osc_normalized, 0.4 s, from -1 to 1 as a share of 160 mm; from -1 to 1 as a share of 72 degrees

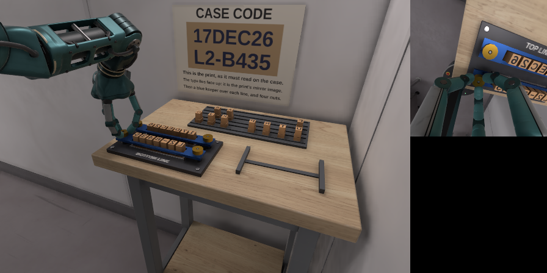R 396 322 52, 2 -5 -100, 52 -85 5, 20, tips 0 -18 152, 15 9 152, -16 9 152. Base. Camera 371 -286 354, 34 80 -50, 92 -40 -1

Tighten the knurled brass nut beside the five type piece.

[-0.006, -0.002, 0.000, -0.006, 0.004, -0.677, 0.93, 0.000, -0.018, 0.013, 0.039, 0.016, 0.020, -0.025, 0.019, 0.019, 0.000, 0.000, 0.000]
